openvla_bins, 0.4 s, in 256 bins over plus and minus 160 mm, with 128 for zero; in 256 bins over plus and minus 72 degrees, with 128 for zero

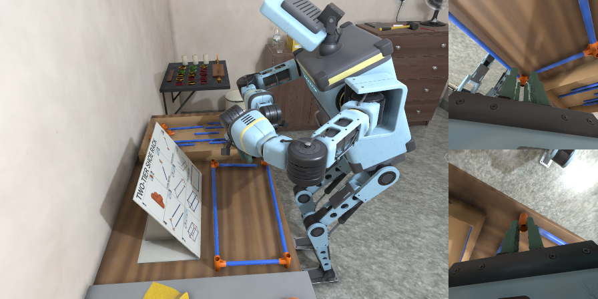R 186 33 1237, 4 82 57, 72 37 -59, 15. L 83 33 1088, 27 64 72, -66 -42 62, 22. Base. Camera 770, -3 -83 -55

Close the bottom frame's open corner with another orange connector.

128 128 128 128 128 128 1 90 99 177 128 164 147 51 128 128 128
